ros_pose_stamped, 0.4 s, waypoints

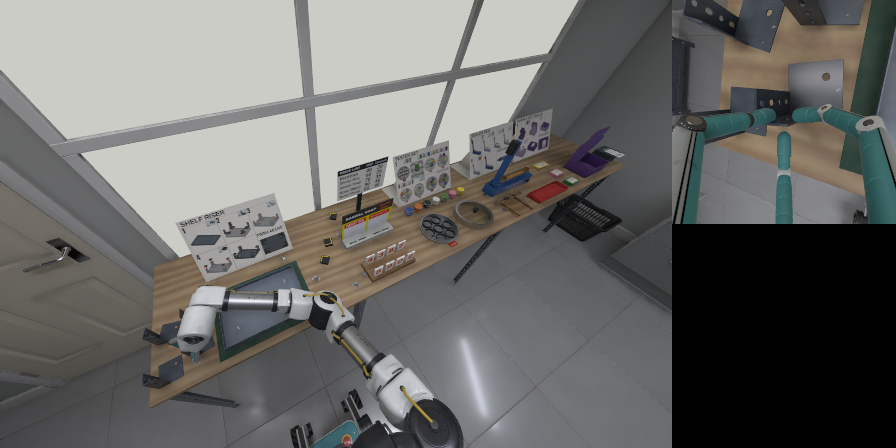R 568 333 77, 20 43 -88, -37 -80 -48, 21, tips 0 -17 200, 14 9 200, -14 9 200. Base. Camera 175 -36 957, 59 -29 -75, -44 -90 0
pose: {position: {x: 0.5682, y: 0.3328, z: 0.0774}, orientation: {x: -0.947, y: 0.207, z: -0.055, w: 0.240}}
gripper: {position: 0.0206}
thumb: {thumb_x: 0.0000, thumb_y: -0.0167, thumb_z: 0.1996}
index: {index_x: 0.0144, index_y: 0.0085, index_z: 0.1996}
middle: {middle_x: -0.0143, middle_y: 0.0085, middle_z: 0.1995}
base: {forward: 0.0000, left: 0.0000, turn_left: 0.000}

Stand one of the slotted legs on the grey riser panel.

pose: {position: {x: 0.5685, y: 0.3325, z: 0.0775}, orientation: {x: -0.947, y: 0.207, z: -0.055, w: 0.239}}
gripper: {position: 0.0062}
thumb: {thumb_x: 0.0000, thumb_y: -0.0084, thumb_z: 0.1998}
index: {index_x: 0.0078, index_y: 0.0050, index_z: 0.1997}
middle: {middle_x: -0.0074, middle_y: 0.0049, middle_z: 0.1996}
base: {forward: 0.0000, left: -0.0001, turn_left: 0.000}
